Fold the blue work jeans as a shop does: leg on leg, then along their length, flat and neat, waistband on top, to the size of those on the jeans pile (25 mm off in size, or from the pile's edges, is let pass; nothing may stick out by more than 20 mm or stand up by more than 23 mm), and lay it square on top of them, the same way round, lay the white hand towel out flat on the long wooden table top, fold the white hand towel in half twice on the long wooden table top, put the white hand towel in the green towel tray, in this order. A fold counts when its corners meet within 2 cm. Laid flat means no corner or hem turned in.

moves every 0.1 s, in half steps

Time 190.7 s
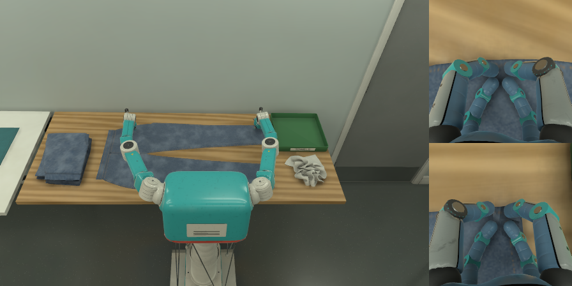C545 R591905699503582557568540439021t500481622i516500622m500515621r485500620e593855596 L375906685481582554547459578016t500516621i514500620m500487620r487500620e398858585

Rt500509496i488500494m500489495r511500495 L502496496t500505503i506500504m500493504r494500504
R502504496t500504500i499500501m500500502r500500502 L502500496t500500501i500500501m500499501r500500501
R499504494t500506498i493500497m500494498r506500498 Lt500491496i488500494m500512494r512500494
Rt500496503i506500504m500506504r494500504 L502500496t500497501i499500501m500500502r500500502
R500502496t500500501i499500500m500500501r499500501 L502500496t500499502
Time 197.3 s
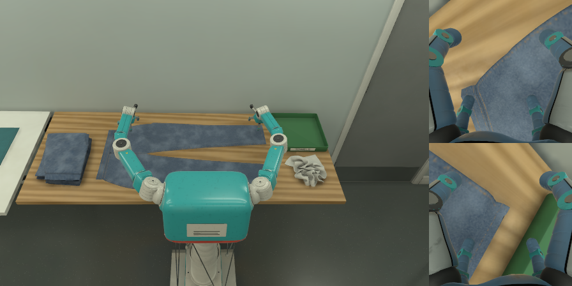C545 R588890694503582557600500495108t500439623i561500623m500561623r439500623e602844592 L375891681481582554594500533108t500560623i561500623m500439623r439500623e389849580

R498498500498478484500 L500496502495520515500
R498498500499478486500 L502498502495522515500
R496496500501478486500 L500498500495522515500
R496498500501478486500 L498496500495522515500
R498496500501480486500 L498496500495522515500
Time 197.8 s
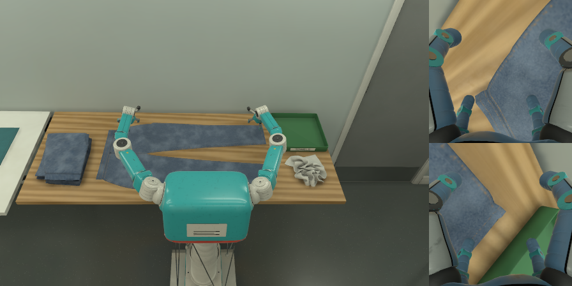C545 R587890695502582557598486516108t500439623i561500623m500561623r439500623e601844593 L375891682480582554598514514108t500560623i561500623m500439623r439500623e390849580

R498498502499478486500 L502498502493522513500
R496498502498478484500 L500498502493522513500
R496498500500478484500 L500496502495522515500
R498496500501478486500 L500496500495522515500
R498496502499478486500 L500496500495520515500
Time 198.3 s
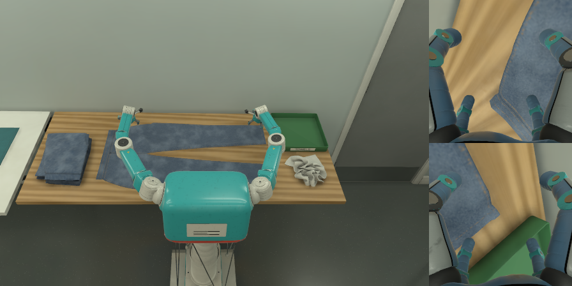C545 R587890695502582557590473535108t500439623i561500623m500561623r439500623e599845593 L375891683481582554596527492108t500560623i561500623m500439623r439500623e392849582

R496498502499480486500 L500496502495520515500
R494498503500478484500 L500496502495522515500
R498498500500478484500 L500496502495522513500
R498498500501480486500 L500496502495520513500
R496500502499484490500 L500498502497516510500
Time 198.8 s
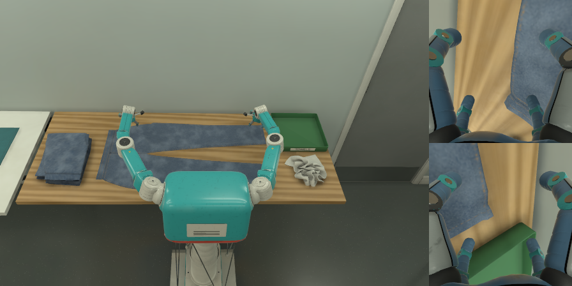C545 R586891696503582557576461552108t500439623i561500623m500561623r439500623e597845594 L375891684481582554588539473108t500560623i561500623m500439623r439500623e394849583

R496502504499490494500 L498502502499510506500
R496504504 L498506502
R496508504 L498508504
R498512504 L498512504
R497514506 L498514504
